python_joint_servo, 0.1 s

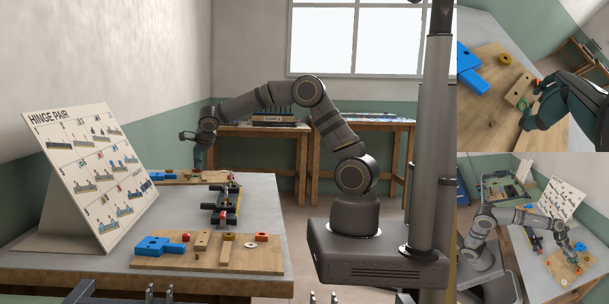R joints 28 27 14 87 -47 53 87, 537 -230 28, 10 2 -100, 21 -98 0, 18, tips 13 19 90, 14 61 92, 6 37 62. Torso joints 402. Base. Camera 336 1143 327, 7 -98 -17, -100 -7 2
arm.servo_j([0.495, 0.467, 0.248, 1.511, -0.815, 0.918, 1.524])
arm.gripper.move(0.018)
arm.move_thumb(0.013, 0.019, 0.090)
arm.move_index(0.014, 0.061, 0.092)
arm.move_middle(0.006, 0.037, 0.062)
torso.move(0.402)
base.move(0.000, 0.000, 0.000)

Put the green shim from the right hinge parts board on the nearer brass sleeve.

arm.servo_j([0.490, 0.475, 0.243, 1.511, -0.821, 0.918, 1.540])
arm.move_thumb(0.013, 0.018, 0.090)
arm.move_index(0.014, 0.060, 0.091)
